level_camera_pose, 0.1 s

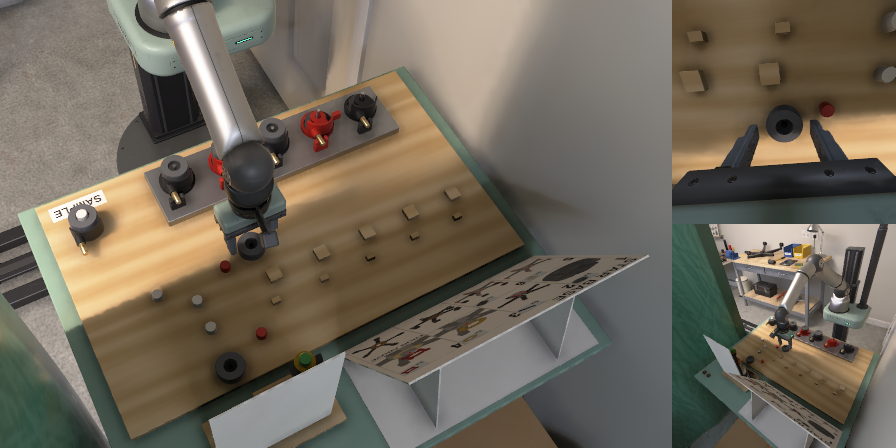R -63 1150 632, 0 100 0, -88 0 -48, 64. Camera 1988, 6 86 50, 100 -7 0
R484788408500600500412500452064

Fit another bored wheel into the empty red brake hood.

R484790408500600500412500452064
